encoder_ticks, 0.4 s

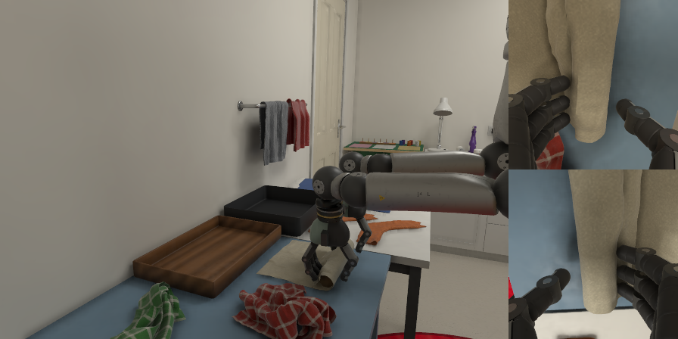R joints 2 -9 -6 88 10 -89 -4, 471 -120 36, 0 14 -99, 100 0 0, 50, tips 0 -34 145, 23 33 146, 0 33 146, -23 33 147. L joints 5 -8 -10 83 -16 -88 26, 473 64 36, -1 -13 -99, -100 0 1, 49, tips 0 34 145, 23 -33 146, 0 -33 146, -23 -33 147. Torso joints 902. Camera 283 869 448, 43 -88 -19, -90 -44 0
2069,1951,1985,3045,2160,1031,2000,50,0,-34,145,23,33,146,0,33,146,-23,33,147,2100,1958,1940,2996,1868,1044,2342,49,0,34,145,23,-33,146,0,-33,146,-23,-33,147,902

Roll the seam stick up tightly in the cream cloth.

2070,1949,1989,3033,2158,1042,1999,50,0,-34,145,23,32,146,0,33,147,-23,33,147,2101,1961,1937,2986,1870,1056,2343,50,0,34,145,23,-33,146,0,-32,146,-23,-32,147,902
